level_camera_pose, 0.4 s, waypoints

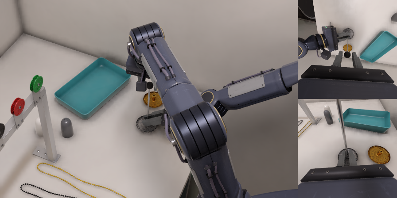R 44 1112 900, -80 57 18, 21 0 98, 10. L 43 952 899, 7 97 25, -96 0 27, 30. Camera 1137, 3 75 66, 100 -4 0
R511778475420557518521500598010 L511738475507597525404500527030

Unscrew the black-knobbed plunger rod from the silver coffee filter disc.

R511779475420557517521500598000 L511738475524597510461500592030
